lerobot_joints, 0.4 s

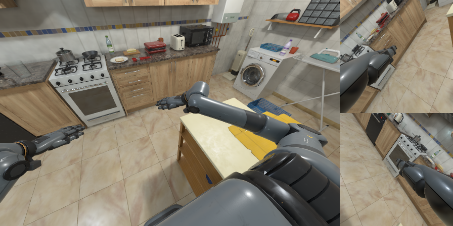R joints 5 69 -13 130 58 -56 17, 520 -244 1048, 9 5 -99, 86 49 10, 28, tips 58 103 74, 33 143 96, 6 153 101, -22 144 97. L joints 4 57 -7 130 54 -67 10, 518 245 1049, 8 -5 -100, -86 50 -9, 28, tips 58 -103 74, 33 -143 97, 6 -153 101, -22 -144 97. Torso joints 745. Base. Head -26 45. Camera 122 -36 1503, 63 -31 -71, -44 -90 0
{"right_j1.pos": 5.3, "right_j2.pos": 69.4, "right_j3.pos": -12.9, "right_j4.pos": 130.3, "right_j5.pos": 58.4, "right_j6.pos": -56.2, "right_j7.pos": 16.9, "right_grip.pos": 30, "right_thumb_x.pos": 58.2, "right_thumb_y.pos": 102.9, "right_thumb_z.pos": 73.6, "right_index_x.pos": 33.3, "right_index_y.pos": 142.7, "right_index_z.pos": 96.5, "right_middle_x.pos": 5.6, "right_middle_y.pos": 153.1, "right_middle_z.pos": 101.2, "right_ring_x.pos": -21.9, "right_ring_y.pos": 144.4, "right_ring_z.pos": 97.1, "left_j1.pos": 3.9, "left_j2.pos": 56.7, "left_j3.pos": -7.5, "left_j4.pos": 130.3, "left_j5.pos": 54.4, "left_j6.pos": -67.0, "left_j7.pos": 10.4, "left_grip.pos": 30, "left_thumb_x.pos": 58.1, "left_thumb_y.pos": -103.0, "left_thumb_z.pos": 73.9, "left_index_x.pos": 33.3, "left_index_y.pos": -142.7, "left_index_z.pos": 96.8, "left_middle_x.pos": 5.6, "left_middle_y.pos": -153.1, "left_middle_z.pos": 101.4, "left_ring_x.pos": -21.8, "left_ring_y.pos": -143.9, "left_ring_z.pos": 97.2, "t1.pos": 745.2, "forward.pos": 0.0, "left.pos": 0.0, "turn_left.pos": 0.0, "pan.pos": -26.1, "tilt.pos": 45.1}

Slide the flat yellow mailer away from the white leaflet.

{"right_j1.pos": 4.9, "right_j2.pos": 69.5, "right_j3.pos": -12.6, "right_j4.pos": 130.7, "right_j5.pos": 58.4, "right_j6.pos": -56.2, "right_j7.pos": 17.0, "right_grip.pos": 29, "right_thumb_x.pos": 57.6, "right_thumb_y.pos": 103.3, "right_thumb_z.pos": 73.7, "right_index_x.pos": 33.3, "right_index_y.pos": 142.8, "right_index_z.pos": 96.3, "right_middle_x.pos": 5.6, "right_middle_y.pos": 152.4, "right_middle_z.pos": 101.7, "right_ring_x.pos": -22.2, "right_ring_y.pos": 143.8, "right_ring_z.pos": 96.5, "left_j1.pos": 3.6, "left_j2.pos": 56.8, "left_j3.pos": -7.2, "left_j4.pos": 130.6, "left_j5.pos": 54.4, "left_j6.pos": -67.0, "left_j7.pos": 10.5, "left_grip.pos": 29, "left_thumb_x.pos": 58.1, "left_thumb_y.pos": -102.9, "left_thumb_z.pos": 74.0, "left_index_x.pos": 32.8, "left_index_y.pos": -142.7, "left_index_z.pos": 96.9, "left_middle_x.pos": 5.6, "left_middle_y.pos": -152.6, "left_middle_z.pos": 101.2, "left_ring_x.pos": -22.2, "left_ring_y.pos": -143.4, "left_ring_z.pos": 97.6, "t1.pos": 745.2, "forward.pos": 111.5, "left.pos": -0.1, "turn_left.pos": -0.1, "pan.pos": -25.9, "tilt.pos": 45.1}
